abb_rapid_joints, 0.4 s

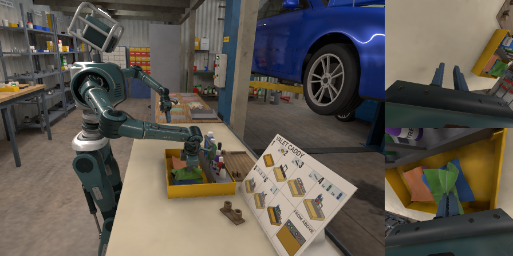R joints 55 66 -67 79 103 -75 5, 461 -381 87, 0 41 -91, 1 -91 -41, 3. L joints 99 67 -121 116 -79 42 -128, 414 214 134, 15 -48 -87, 20 -84 50, 22. Torso joints 491. Base. Camera 304 -1300 588, 17 93 -31, 99 -16 4
T_ROB_R: MoveAbsJ [54.7,66.2,-66.6,79.4,102.8,-74.7,5.4], vmax, fine, tool0;
T_ROB_R: g_MoveTo 3.2;
T_ROB_L: MoveAbsJ [99.2,67.3,-121.0,115.7,-79.1,41.9,-127.8], vmax, fine, tool0;
T_ROB_L: g_MoveTo 22.3;
Set_torso [491.4];
Set_base [0.0,0.0,0.0];

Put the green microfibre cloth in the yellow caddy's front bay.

T_ROB_R: MoveAbsJ [51.0,64.6,-64.6,69.5,111.0,-75.6,-6.0], vmax, fine, tool0;
T_ROB_R: g_MoveTo 0.0;
Set_base [0.0,0.2,0.0];
